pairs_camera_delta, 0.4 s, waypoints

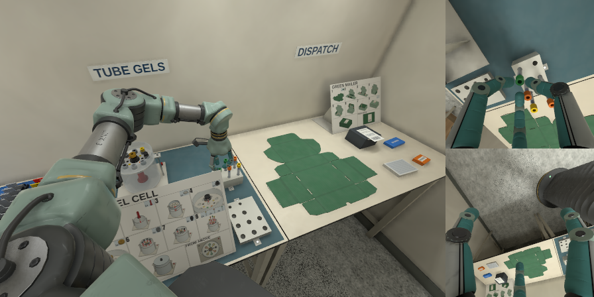R 540 218 58, 0 76 65, -84 -35 41, 142, tips 0 -82 147, 71 41 147, -71 41 147. L -14 70 766, 0 76 65, -45 -58 68, 23, tips 0 20 147, 17 -10 146, -17 -10 146. Base. Head 33 40. Camera 1550, 0 -76 -65

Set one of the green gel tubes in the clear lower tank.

R: position x=+0 y=+0 z=+0 | L: position x=+0 y=+22 z=+19 grip=+1 index index_x=+0 index_y=+0 index_z=+0 middle middle_x=+0 middle_y=+0 middle_z=+0 | base forward=+0 left=+0 turn_left=+0.0
